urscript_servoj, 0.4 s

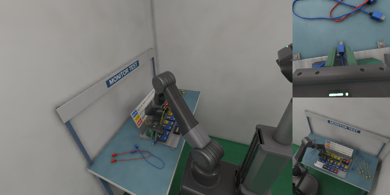R joints 27 50 90 30 55 46, 458 -161 52, 3 45 -89, 100 -7 0, 23. Torso joints 509. Base. Camera 67 501 920, 44 -73 -52, -89 -45 -13
servoj([0.4686, 0.8787, 1.5696, 0.5322, 0.9546, 0.8051])
rq_move(202)
set_torso([0.509])
set_base([0.000, 0.000, 0.0000])

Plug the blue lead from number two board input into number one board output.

servoj([0.4574, 0.9157, 1.5760, 0.5482, 0.9069, 0.7964])
